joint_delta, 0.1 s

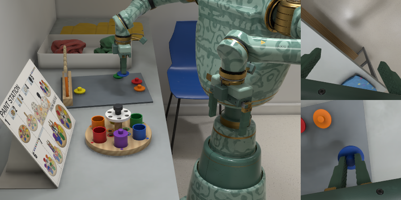R joints 9 73 -22 126 98 -104 94, 318 -368 140, 1 0 -100, 34 94 0, 16. L joints 96 73 -92 113 125 -109 75, 409 369 273, 1 0 -100, 0 100 0, 110. Torso joints 397. Base. Camera 1136 1109 843, -49 -75 -45, -84 54 1

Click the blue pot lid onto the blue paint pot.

R658389388501547345640492 B500500500
